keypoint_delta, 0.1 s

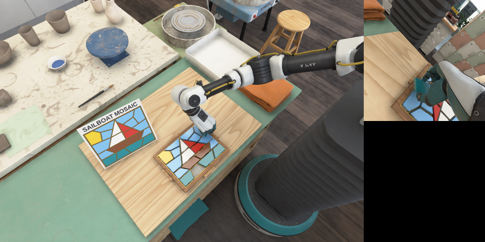R 93 858 438, 3 100 -1, 85 -3 -53, 19, tips 15 22 124, 15 68 125, 7 45 63, -10 41 57, -21 40 52. Base. Camera 924, -1 87 49, 100 1 0

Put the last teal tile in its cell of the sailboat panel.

R485500437515499494484500504t501515497i502485496m500500500r500500500l500500500 B500500500
